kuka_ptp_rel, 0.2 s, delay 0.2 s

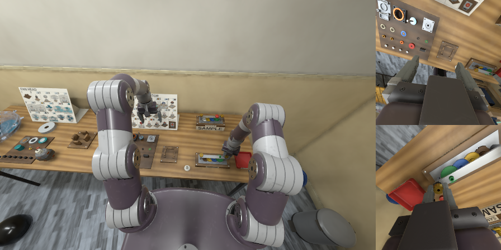R joints 4 34 33 97 0 16 -165, 419 -216 98, 0 0 -100, 33 94 0, 24. L joints 10 32 3 89 0 55 0, 503 268 306, 0 0 -100, 18 -98 0, 94. Torso joints 789. Base. Camera 20 7 861, 64 6 -77, 9 -100 0

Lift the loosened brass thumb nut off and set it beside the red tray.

R: PTP_REL {A1 2.04, A2 4.97, A3 -2.94, A4 -6.64, A5 -0.20, A6 4.64, A7 9.91}
R: GRIP(0.0)
L: PTP_REL {A1 -0.02, A2 0.16, A3 -0.03, A4 -0.18, A5 -0.01, A6 0.09, A7 0.02}
